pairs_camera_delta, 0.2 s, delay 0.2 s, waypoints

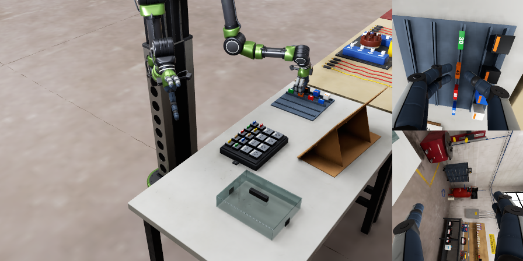R -71 -104 1361, 23 69 -69, 0 -70 -71, 126, tips 0 -75 146, 12 74 147, -12 74 147. L 569 -218 2126, -2 85 53, 66 -39 64, 21, tips 0 20 145, 12 -18 147, -12 -18 147. Base. Camera 1966, -4 -81 -58

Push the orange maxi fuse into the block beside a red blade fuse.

R: position x=+0 y=+0 z=+0 thumb thumb_x=+0 thumb_y=+0 thumb_z=+0 index index_x=+0 index_y=+0 index_z=+0 middle middle_x=+0 middle_y=+0 middle_z=+0 | L: position x=+1 y=+10 z=+8 rotation rx=+0.0 ry=+0.2 rz=-0.1 grip=+1 thumb thumb_x=+0 thumb_y=+0 thumb_z=+0 index index_x=+0 index_y=+0 index_z=+0 middle middle_x=+0 middle_y=+0 middle_z=+0 | base forward=-1 left=+1 turn_left=+0.0
